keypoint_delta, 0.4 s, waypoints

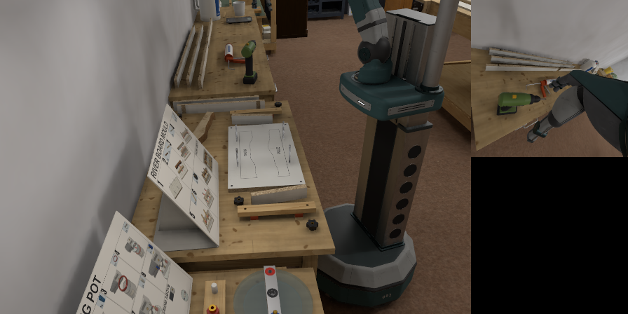R 103 355 1833, 1 100 0, -59 0 81, 96, tips 15 -12 123, 23 105 124, 6 106 125. Base. Camera 732, -4 54 84, 100 7 0

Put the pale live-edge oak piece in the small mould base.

R492508487491500515508500485t500512501i501485501m500487500
